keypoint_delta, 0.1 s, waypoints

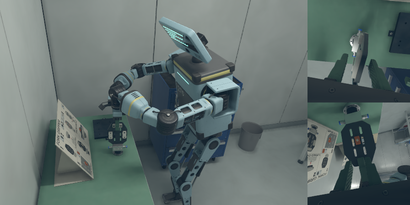R -172 815 1233, 12 37 -92, 99 1 13, 27. L -157 814 1113, -2 100 -1, -14 1 99, 45. Camera 1008, 3 51 86, 100 -6 0

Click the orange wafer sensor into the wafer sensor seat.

R499495508501500500501500500 L501482498502499501501501501
